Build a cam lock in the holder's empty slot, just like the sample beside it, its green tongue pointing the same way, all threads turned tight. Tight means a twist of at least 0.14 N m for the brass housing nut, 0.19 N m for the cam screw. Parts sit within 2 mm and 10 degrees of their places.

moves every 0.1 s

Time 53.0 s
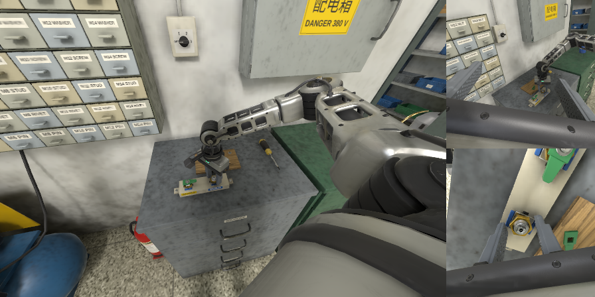C540 R491616341500600500418500557042e557534336 L407497250550507586579537451110e387562182 E463540

R500499500500445500500
R500499500500445500500
R500500500500449500500e499497500
R500500500500468500500
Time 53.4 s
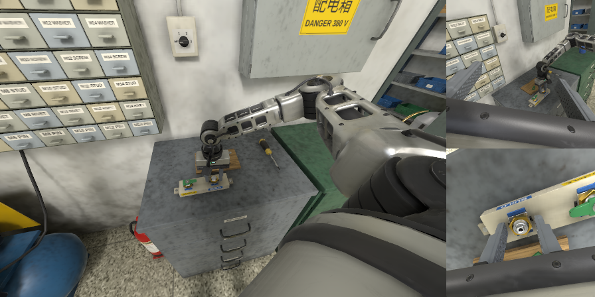C540 R491617341500600500401500485042e557535336 L407497249550507586579537451110e387563182 E463540

hold
hold
R500500500500500500460
R500500500500500500460
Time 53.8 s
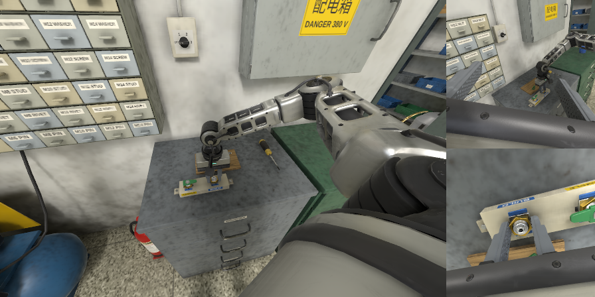C540 R491617341500600500402500480031e557534336 L407498250550507586579537451110e388563182 E463540

R500500500500500500469
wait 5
R500500500500523500500
R500500500500547500500
R500500500500555500500
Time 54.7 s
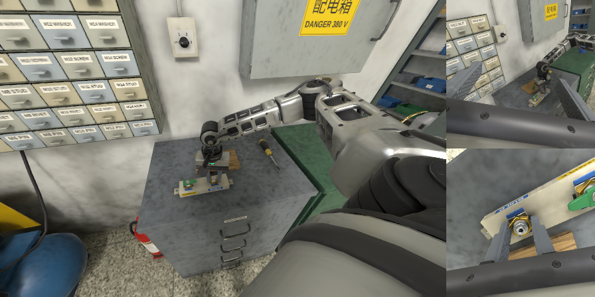C540 R491617341500600500401500515031e557535336 L407498250550507586579537451110e388563182 E463540

R500500500499555500500e500501500
R500500500499555500500
R500500500500555500500
R500500500500555500500e500500500
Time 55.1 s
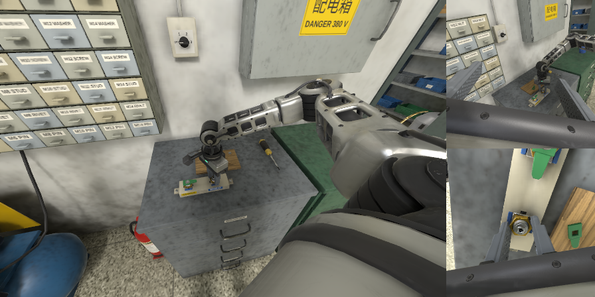C540 R491617341500600500445500583031e558536336 L407497250550507586579537451110e388562182 E463540

R500500500500555500500
R500500499500555500500
R500500499500555500500
R500500499500556500500
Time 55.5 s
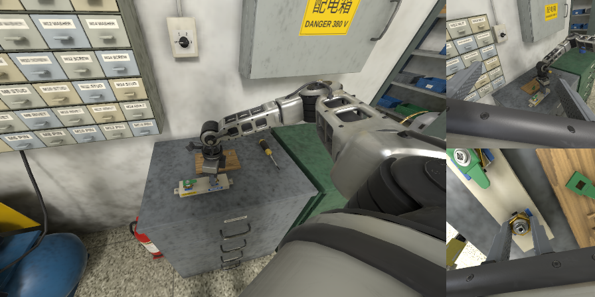C540 R491617341500600500524500597028e558537336 L407497250550507586579537451110e388562182 E463540

R500500500500556500500e501499500
R500500499500555500500
R500500499499555500500
R500500500499555500500
